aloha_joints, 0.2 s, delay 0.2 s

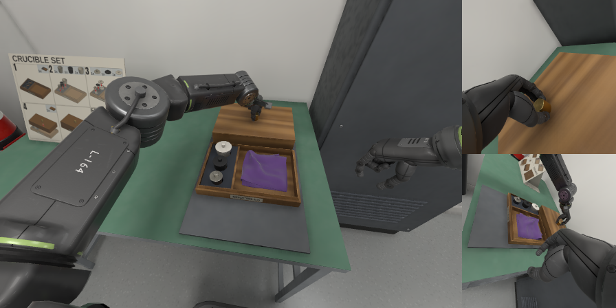R joints 119 83 -102 130 105 -63 -3, 401 -237 170, 0 0 -100, 64 77 0, 15, tips 13 20 104, 13 59 105, 6 36 62, -8 34 56, -18 33 49. L joints 98 5 -117 49 86 -37 41, 733 10 75, 13 -4 -99, -96 25 -14, 19, tips 12 -22 104, 20 -53 105, 6 -54 105, -8 -33 52, -18 -33 48. Torso joints 604. Base. Camera 135 11 476, 69 11 -72, 15 -99 0
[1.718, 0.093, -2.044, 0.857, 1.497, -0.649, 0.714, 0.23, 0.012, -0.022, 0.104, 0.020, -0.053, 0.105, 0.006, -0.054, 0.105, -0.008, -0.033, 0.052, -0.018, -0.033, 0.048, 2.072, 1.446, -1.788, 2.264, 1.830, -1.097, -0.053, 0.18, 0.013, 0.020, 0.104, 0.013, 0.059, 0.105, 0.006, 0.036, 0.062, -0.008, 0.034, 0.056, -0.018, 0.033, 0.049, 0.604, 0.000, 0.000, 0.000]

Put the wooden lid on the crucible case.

[1.811, 0.116, -1.966, 0.878, 1.548, -0.760, 0.646, 0.05, 0.014, -0.041, 0.098, 0.019, -0.043, 0.102, 0.005, -0.046, 0.102, -0.009, -0.033, 0.049, -0.017, -0.033, 0.044, 2.073, 1.449, -1.788, 2.267, 1.829, -1.097, -0.052, 0.18, 0.013, 0.020, 0.104, 0.013, 0.058, 0.105, 0.006, 0.036, 0.062, -0.008, 0.034, 0.056, -0.018, 0.034, 0.049, 0.605, 0.000, 0.000, 0.000]
